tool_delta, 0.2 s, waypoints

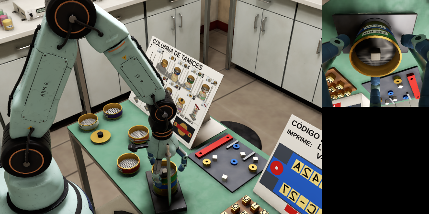R -20 823 785, 1 100 0, 32 0 95, 88, tips 0 -52 146, 45 26 146, -45 26 147. Base. Camera 922, -2 59 81, 100 4 0

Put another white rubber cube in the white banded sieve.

R501500463500500499486t500509500i493496500m508496500 B500500500
